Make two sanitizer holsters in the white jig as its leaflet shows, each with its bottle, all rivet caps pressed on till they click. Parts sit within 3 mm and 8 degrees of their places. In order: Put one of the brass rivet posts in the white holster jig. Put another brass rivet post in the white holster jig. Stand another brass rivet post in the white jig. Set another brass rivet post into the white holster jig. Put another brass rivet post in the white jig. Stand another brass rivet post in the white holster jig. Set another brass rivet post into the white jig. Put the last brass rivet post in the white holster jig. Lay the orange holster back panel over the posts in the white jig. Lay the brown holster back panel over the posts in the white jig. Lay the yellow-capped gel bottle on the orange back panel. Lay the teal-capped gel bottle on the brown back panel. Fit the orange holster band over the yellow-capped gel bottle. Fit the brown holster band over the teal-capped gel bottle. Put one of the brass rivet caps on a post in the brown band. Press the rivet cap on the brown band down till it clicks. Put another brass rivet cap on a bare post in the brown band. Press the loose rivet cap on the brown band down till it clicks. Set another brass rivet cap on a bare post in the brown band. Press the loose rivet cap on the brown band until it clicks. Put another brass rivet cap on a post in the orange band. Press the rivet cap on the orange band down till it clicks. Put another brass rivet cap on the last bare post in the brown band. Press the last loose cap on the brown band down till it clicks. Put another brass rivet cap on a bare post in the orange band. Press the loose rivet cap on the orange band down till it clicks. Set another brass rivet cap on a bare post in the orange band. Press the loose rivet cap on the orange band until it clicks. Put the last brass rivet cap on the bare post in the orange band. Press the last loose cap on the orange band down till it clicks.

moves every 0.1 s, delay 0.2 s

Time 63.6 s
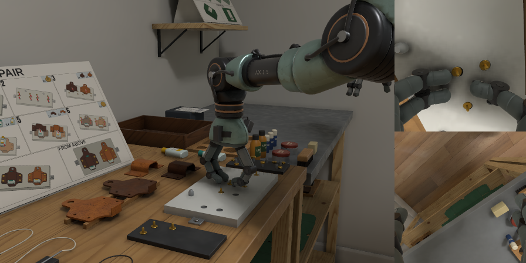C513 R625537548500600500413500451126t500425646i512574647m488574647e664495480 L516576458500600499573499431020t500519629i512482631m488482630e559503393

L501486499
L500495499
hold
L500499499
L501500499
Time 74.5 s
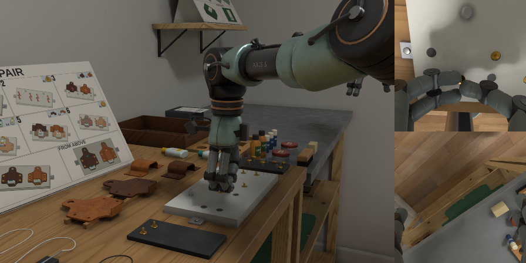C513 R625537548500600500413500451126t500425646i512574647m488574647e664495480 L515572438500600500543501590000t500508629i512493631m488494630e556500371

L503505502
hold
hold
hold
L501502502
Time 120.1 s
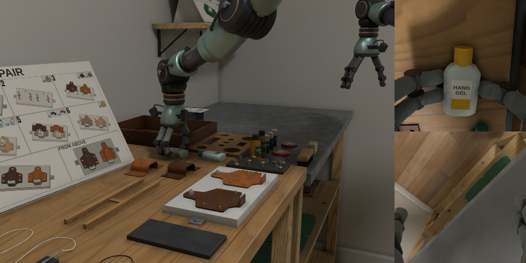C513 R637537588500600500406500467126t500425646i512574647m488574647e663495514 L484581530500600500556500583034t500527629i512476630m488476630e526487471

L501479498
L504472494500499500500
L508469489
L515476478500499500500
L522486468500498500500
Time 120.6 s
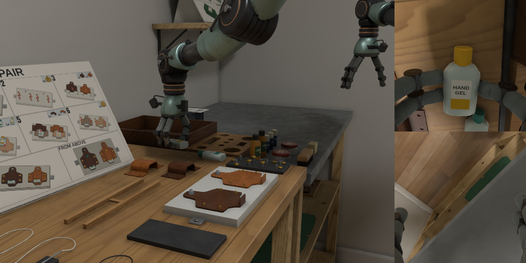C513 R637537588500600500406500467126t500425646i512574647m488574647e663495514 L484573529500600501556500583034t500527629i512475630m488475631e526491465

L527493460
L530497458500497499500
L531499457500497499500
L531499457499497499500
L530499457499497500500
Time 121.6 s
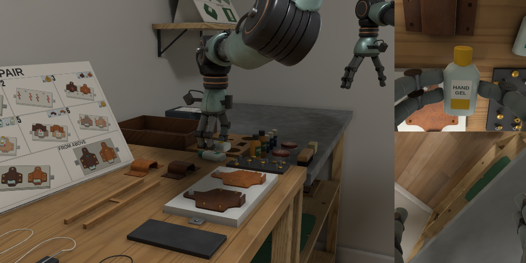C513 R637537588500600500406500467126t500425646i512574647m488574647e663495515 L512566489500600500547500588034t500527629i512475630m488475631e533496413

L526506464500498500500
L522511470
L512517483500499499500
L505520493
L502517498
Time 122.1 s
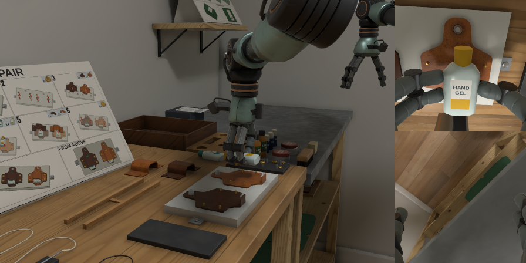C513 R637537588500600500406500467126t500425646i512574647m488574647e663495515 L526569470500600501544500590034t500527629i512475631m488475631e540489394

L502510499
L502505499
L502502499
hold
hold
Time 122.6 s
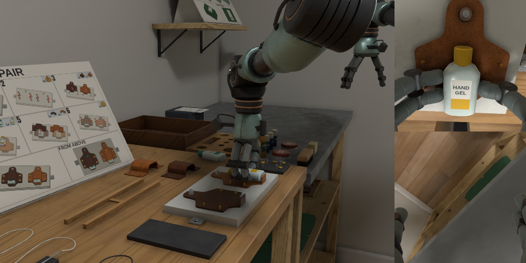C513 R637537588500600500406500467126t500425646i512574647m488574647e663495515 L528576468501600500543500590034t500527629i512475631m488475631e545491395

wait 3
Lt500498500i500502500m500502500
Lt500501500i500501500m500501500
Lt500502500i500498500m500498500
Lt500503500i500497500m500497500
Lt500504500i500496500m500496500
Lt500506502i500493502m500493502
hold
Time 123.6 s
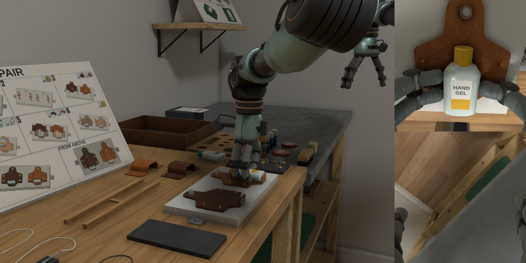C513 R637537588500600500406500467126t500425646i512574647m488574647e663495515 L528577468501600500543500590038t500529629i512474631m488474631e545491395

L501499499
hold
hold
L501497499
L501493499
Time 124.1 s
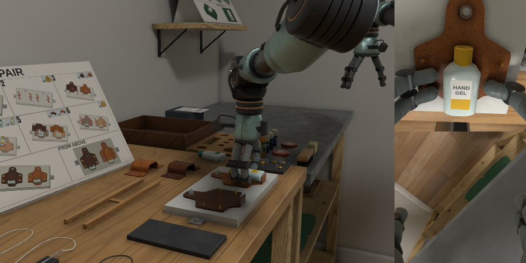C513 R637537588500600500406500467126t500425646i512574647m488574647e663495515 L528577468500600500543500590050t500535631i512467633m488467633e545491395

L500488499
L500482500
L499477503
L498476509500501500500
L494479520500502501500
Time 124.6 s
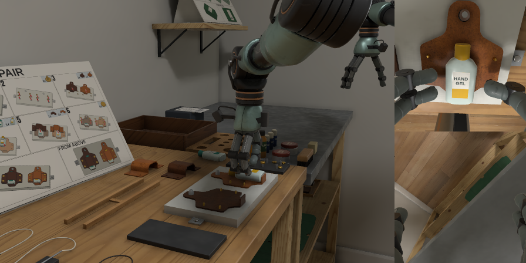C513 R637537588500600500406500467126t500425646i512574647m488574647e663495515 L528572468500600500543499590051t500535631i512467633m488467633e543489393

L491488532500503500500
L488494541500504500500
L487497547500505500500
L486499548500505500500
L486499547500506500500
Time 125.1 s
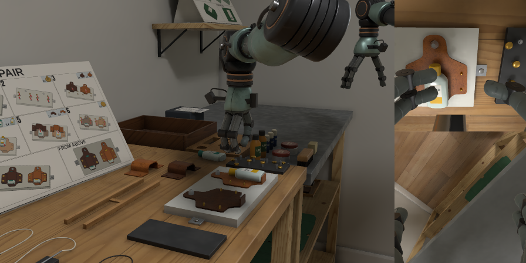C513 R637537588500600500406500467126t500425646i512574647m488574647e663495515 L524564481500600501547499588051t500535631i512467633m488467633e539494403

L486498548500506501500
L486498548500505501500
L487499547500505500500
L488501542500504500500
L490505532501503501500
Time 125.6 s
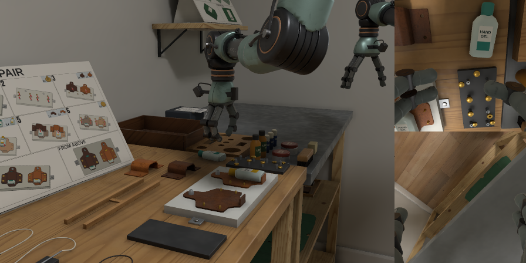C513 R637537588500600500406500467126t500425646i512574647m488574647e663495515 L515563510500600500557500582051t500535631i512467633m488467633e541502432

L495509519
L498509507
L500504501
hold
hold
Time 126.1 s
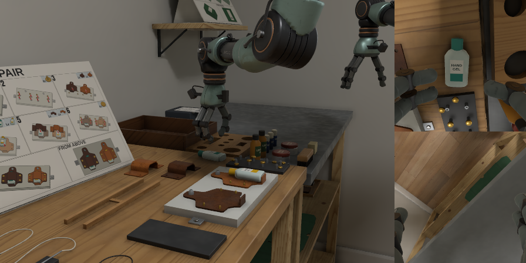C513 R637537588500600500406500467126t500425646i512574647m488574647e663495514 L511567522500600500560500580051t500535631i512467633m488467633e541502449

hold
L500505499
L499510498500499500500
L498514497
L497516497500498500500
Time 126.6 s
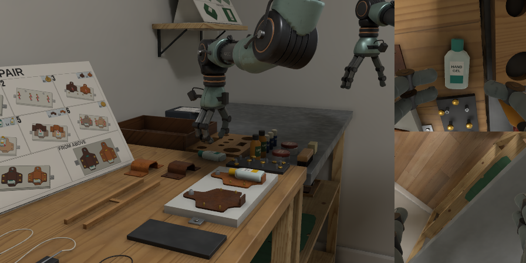C513 R637537588500600500406500467126t500425646i512574647m488574647e663495514 L511569522500600500560500580051t500535631i512467633m488467633e541502449

L499517498
L500516499
L501513499
L500510499
L500507499
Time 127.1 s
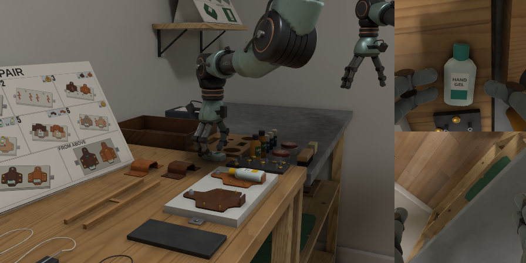C513 R637537588500600500406500467126t500425646i512574647m488574647e663495514 L510578522500600500558500582051t500535631i512467633m488467633e542501450

L501504499
L501501499
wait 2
Lt500494498i500504498m500504498
hold
Li500504498m500504498
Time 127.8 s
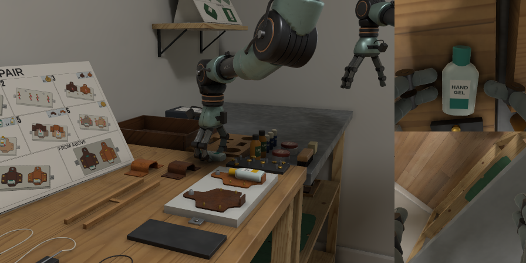C513 R637537588500600500406500467126t500425646i512574647m488574647e663495514 L510581522500600500558500582051t500535631i512467633m488467633e542501452

Lt500497499i500506499m500505499
Lt500493500i500505500m500505500
Lt500494500i500505500m500505500
Lt500501500i500502500m500505500
Lt500501499m500501499
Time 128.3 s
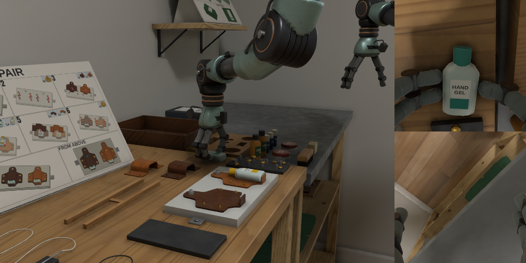C513 R637537588500600500406500467126t500425646i512574647m488574647e663495514 L510581522500600500558500582036t500527629i512474630m488473630e542501452

Lt500498499i500503499m500502499
Lt500496499
Lt500495499i500503499m500503499
L501496499
L501490499i500504499
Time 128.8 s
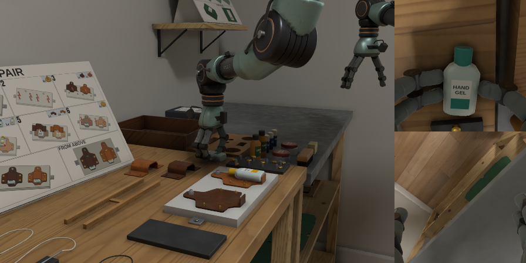C513 R637537588500600500406500467126t500425646i512574647m488574647e663495514 L510581522500600500558500582035t500527629i512475631m488475631e542501452

L500481499
L500470499
L500458499
L501455499
L501460499
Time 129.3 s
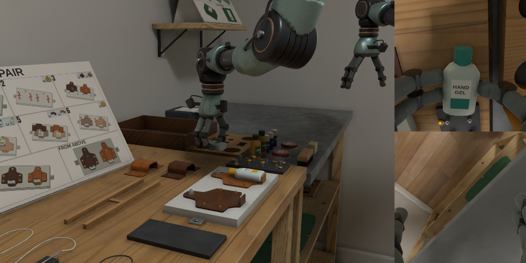C513 R637537588500600500406500467126t500425646i512574647m488574647e663495514 L510574522500600500558500582034t500526629i512475631m488475631e541502449

L500474499
L500487500
L501496500
hold
hold
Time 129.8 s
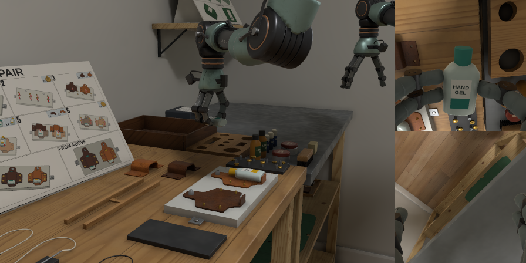C513 R637537588500600500406500467126t500425646i512574647m488574647e663495514 L510557522500600500558500582034t500526630i512475631m488475631e538501447

B501500504
B502499516
B503497533
B505495549
B506494560
B507494566
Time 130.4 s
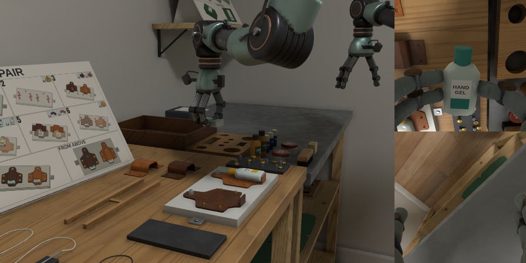C513 R630537589500600500407500462126t500425646i512574647m488574647e659495517 L507557517500600500554500584034t500526630i512475631m488475631e539501444

B507495566
B507495560
B505496550
B503497536
B501499517
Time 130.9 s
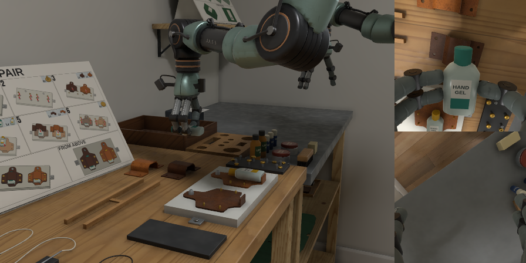C513 R597537591500600500418500442126t500425646i512574647m488574647e642495527 L493557492500600500533500594034t500526630i512475631m488475631e541501428

hold
hold
hold
hold
hold
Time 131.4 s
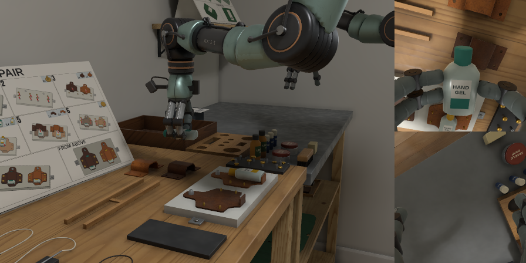C513 R587537589500600500422500437126t500425646i512574647m488574647e637495529 L491557484500600500527500596034t500526630i512475631m488475631e543501423

hold
hold
hold
R501502499e499502501 L501502499e499503502
R501509499e499509501 L501509499e499510502
R501515499e499515501 L501515500e499516502
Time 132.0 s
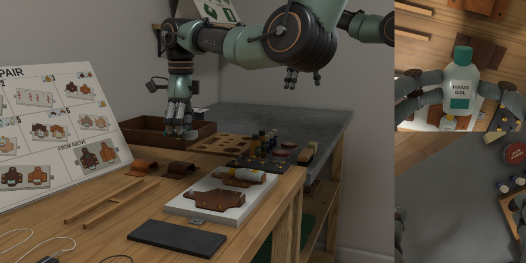C513 R587537589500600500422500437126t500425646i512574647m488574647e637495529 L491557484500600500527500596034t500526630i512475631m488475631e543501423

R501515500e499516501 L501515500e499517502
R501510500e499510501 L501509500e499511501
hold
R501499499
hold
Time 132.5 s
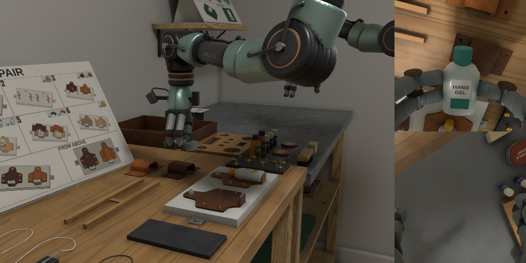C513 R587543589500600500422500437126t500425646i512574647m488574647e637501529 L491563484500600500527500596034t500526630i512475631m488475631e543508424

hold
hold
L504499492
L509500482500501500500
L514501469500503500500
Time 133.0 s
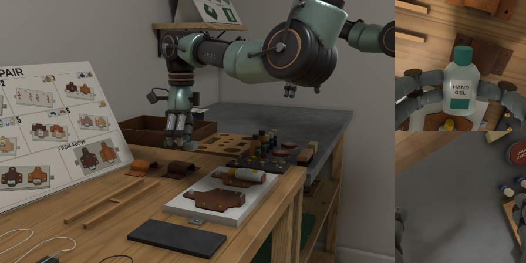C513 R587544589500600500422500437126t500425646i512574647m488574647e637501529 L491563484500600500527500596034t500526630i512475631m488475631e543507424

L518501461500504500500
L520501457500504500500
L521502455500505500500
L521502455500506500500
L521502455500506500500
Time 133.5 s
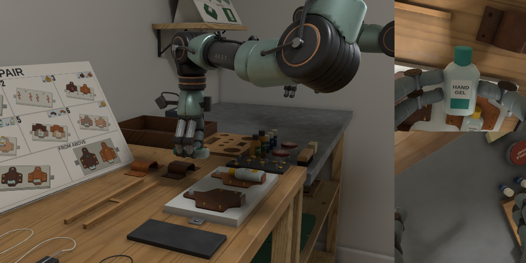C513 R587544589500600500422500437126t500425646i512574647m488574647e637501529 L498564468500600500532500595034t500526630i512475631m488475631e546506404

L521502457500505500500
L520503459500505499500
L517508465500504499500
L512513474
L507517487500501500500
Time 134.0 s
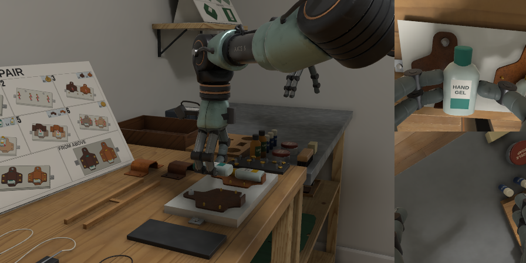C513 R587544589500600500422500437126t500425646i512574647m488574647e637501529 L508566447499600500540500592034t500526630i512475631m488475631e546492375

L504519495
L502515499
L502509499
L502505499
L503503499
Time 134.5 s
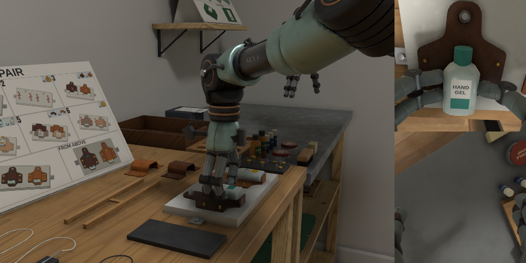C513 R587544589500600500422500437126t500425646i512574647m488574647e637501529 L512575437500600500543500590034t500526630i512475631m488475631e550491372

hold
hold
L501500499
hold
hold
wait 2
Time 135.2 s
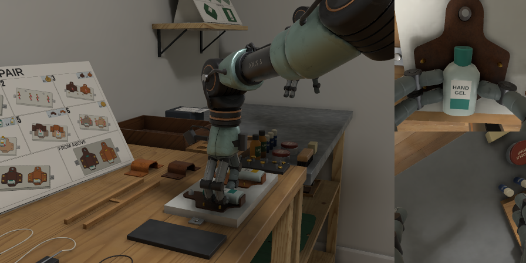C513 R587544589500600500422500437126t500425646i512574647m488574647e637501529 L513576437500600500543500590035t500527629i512475631m488474631e552492372

hold
hold
Li500503499
Lt500499500i500501500m500501500
Lt500501500i500499500m500499500
Lt500502500i500498500m500498500
Lt500503500i500497500m500497500
Lt500504500i500496500m500496500
Lt500506503i500493502m500494502
Lt500505502m500495502
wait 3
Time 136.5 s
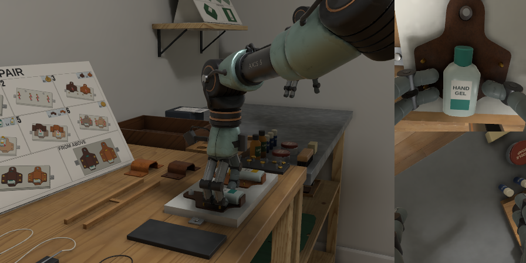C513 R587544589500600500422500437126t500425646i512574647m488574647e637501529 L513577437500600500543500590047t500533631i512469632m488469632e552492372

L501496500
L501492500
L501485499
L500478500
L496475506
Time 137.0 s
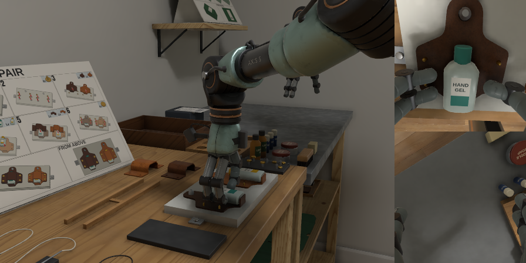C513 R587544589500600500422500437126t500425646i512574647m488574647e637501529 L513574437500600500543500590050t500534631i512467633m488467633e551491372

L490476514
L481483526
L473491537
L470497542
L469498544
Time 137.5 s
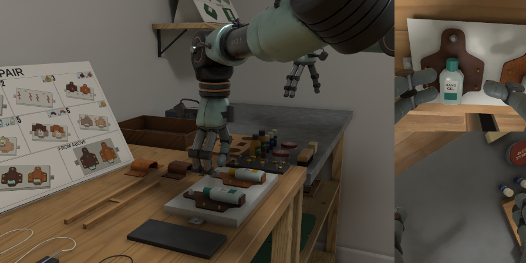C513 R587544589500600500422500437126t500425646i512574647m488574647e637501529 L506564445500600500543500590050t500534631i512467633m488467633e543490374

L469499544500501501500
L470499543
L470499542
L469498542
L468498543
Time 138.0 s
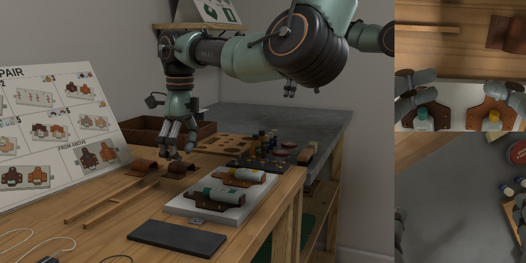C513 R587544590500600500422500437126t500425646i512574647m488574647e637501529 L489564469500600500544500590051t500534631i512467633m488467633e540504404

L468499543500501500500
L470500541
L473500537
L480504528
L489508516
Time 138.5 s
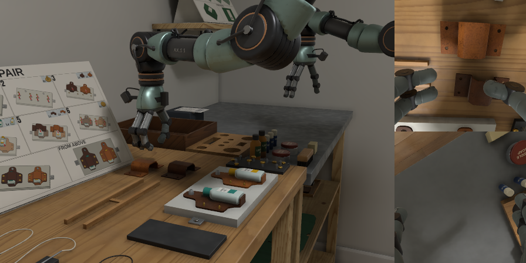C513 R587544590500600500422500437126t500425646i512574647m488574647e637501529 L472564492501600500545500589051t500534631i512467633m488467633e531501434

L496507506
hold
hold
hold
hold
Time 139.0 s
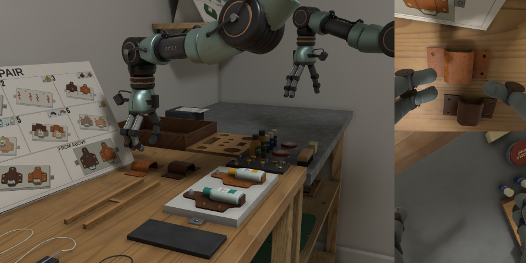C513 R587544589500600500422500437126t500425646i512574647m488574647e637501529 L467567498501600500545500589051t500534631i512467633m488467633e526494446

hold
L500505499
L500510498
L500514499
L499515499
L499516499
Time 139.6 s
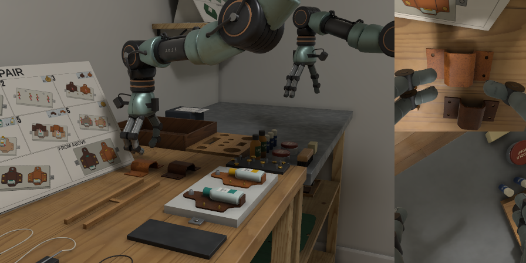C513 R587544589500600500422500437126t500425646i512574647m488574647e637501529 L467570498501600500545500589051t500534631i512467633m488467633e526494447

L501516499
L501513500
L502510499
L502506499
L502504499
